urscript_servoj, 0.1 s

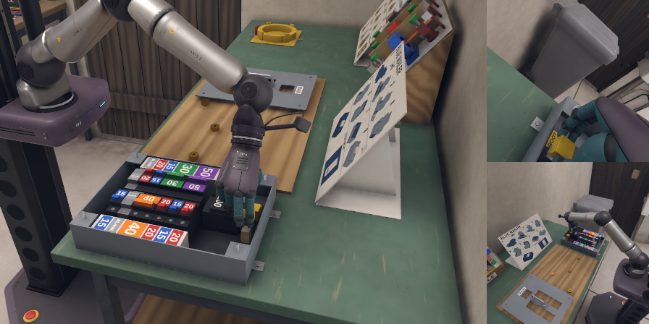R joints 8 56 -15 56 -28 59 85, 677 -266 85, 0 -1 -100, 5 -100 1, 19, tips 16 28 124, 25 63 125, 8 62 125, -10 43 56, -22 42 51. Torso joints 671. Base. Camera 844 -919 672, -21 80 -56, 96 26 1
servoj([0.1318, 0.9839, -0.2531, 0.9839, -0.4810, 1.0303, 1.4890])
rq_move(204)
set_thumb([0.016, 0.028, 0.124])
set_index([0.025, 0.063, 0.125])
set_middle([0.008, 0.062, 0.125])
set_ring([-0.010, 0.043, 0.056])
set_little([-0.022, 0.042, 0.051])
set_torso([0.671])
set_base([0.000, 0.000, 0.0000])

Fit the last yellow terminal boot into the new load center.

servoj([0.1288, 0.9996, -0.2573, 0.9923, -0.4818, 1.0124, 1.5030])
rq_move(244)
set_thumb([0.020, 0.056, 0.114])
set_index([0.022, 0.048, 0.120])
set_middle([0.006, 0.048, 0.119])
set_ring([-0.010, 0.043, 0.055])
set_little([-0.021, 0.041, 0.052])
set_base([0.000, 0.000, -0.0001])
